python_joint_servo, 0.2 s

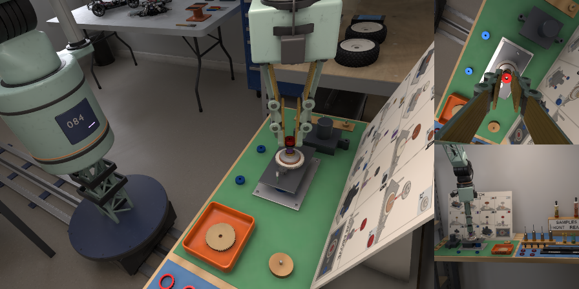R joints -3 43 95 0 41 72, 854 38 124, 0 0 -100, 94 35 0, 19. Torso joints 167. Camera 998 -370 475, -48 60 -65, 84 51 -15
arm.servo_j([-0.047, 0.757, 1.660, -0.004, 0.723, 1.261])
arm.gripper.move(0.019)
torso.move(0.167)

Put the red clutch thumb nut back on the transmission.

arm.servo_j([-0.047, 0.759, 1.659, -0.004, 0.724, 1.628])
arm.gripper.move(0.000)
